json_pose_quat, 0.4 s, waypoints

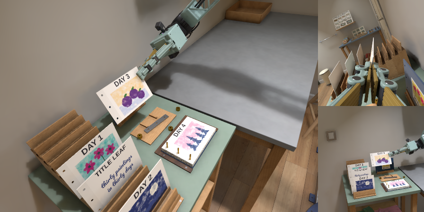R 1003 31 201, 11 98 -19, 83 -19 -53, 1. Base. Camera 664 544 574, 36 -66 -66, -90 -42 -7
{"arm": {"position": [1.003, 0.031, 0.201], "rotation": [0.541, -0.696, -0.331, -0.337], "gripper": 0.001}, "base": [0.000, 0.000, 0.000]}

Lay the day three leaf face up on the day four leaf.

{"arm": {"position": [0.901, 0.019, 0.150], "rotation": [0.633, -0.737, -0.174, -0.159], "gripper": 0.000}}
